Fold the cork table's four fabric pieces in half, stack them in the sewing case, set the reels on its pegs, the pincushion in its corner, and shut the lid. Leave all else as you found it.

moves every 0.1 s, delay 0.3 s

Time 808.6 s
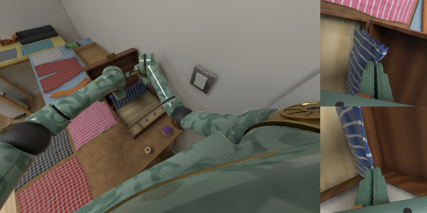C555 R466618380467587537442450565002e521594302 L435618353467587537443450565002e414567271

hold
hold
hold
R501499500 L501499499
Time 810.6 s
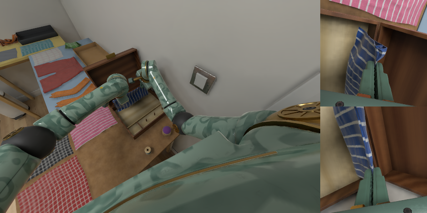C555 R468625378467587537442450565002e522598298 L437626351467587537442450565002e415571270

R510512490 L509513489
R510512489 L509513489
R510512489 L509512489
R510513489 L509512489
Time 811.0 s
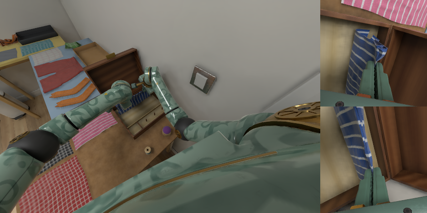C555 R472631374467587537442450565002e526603292 L441633346467587537442450565002e416575268

R510513489 L509512489
R509512490 L509512489
R509511490 L509511490
R509510491 L508510491
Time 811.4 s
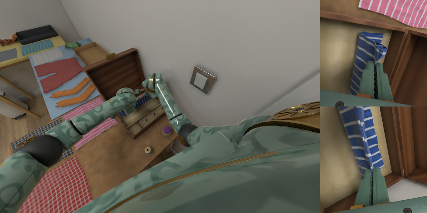C555 R476637369467587537442450565002e529606286 L445638342467587537442450565002e417579266

R508509492 L507510491
R507509492 L507509492
R506508493 L506508493
R506507494 L506507493
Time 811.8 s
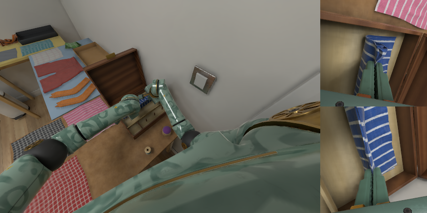C555 R480642365467587537442450565002e532609281 L448643337467587537442450565002e419582264

R506507493 L506506493
R506506494 L505506494
R505505495 L504506495
R504505496 L504505495
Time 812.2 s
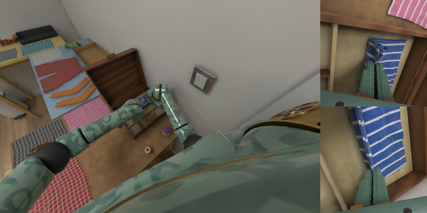C555 R482645363467587537442450565002e534610279 L451646335467587537442450565002e420583263

R502503497
hold
hold
hold
